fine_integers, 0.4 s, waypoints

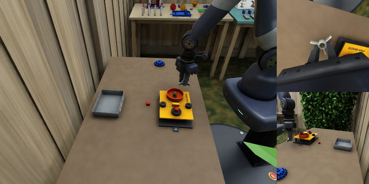R 346 -151 59, 0 0 -100, -28 96 0, 24. Base. Camera 671 557 617, -10 -76 -64, -99 14 -2
34580,-15122,5931,-4453,31075,65,2387,0,0,0

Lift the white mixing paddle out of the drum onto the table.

34227,-15518,1570,-4470,31083,-8,0,-14,-6,-3
